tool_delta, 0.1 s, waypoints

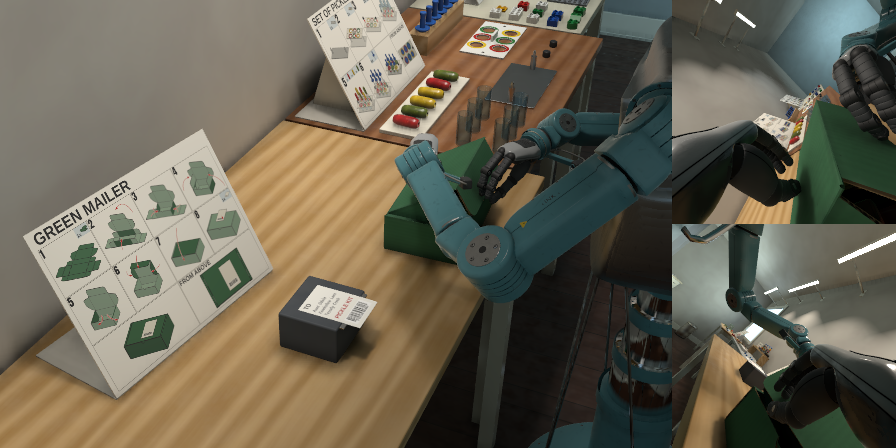R 298 946 1522, -54 71 -46, -54 -71 -46, 15, tips 15 32 124, 21 62 126, 5 61 125. L 171 923 1564, 4 88 47, -7 47 -88, 20, tips 14 -30 124, 21 -65 126, 4 -65 126. Base. Camera 1912, 0 55 83, 100 0 0

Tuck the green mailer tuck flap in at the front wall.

R489502507500500500501t500500500i500499500m499501501 L499500501500500500501t501501500i500500500m500500500 B500500500
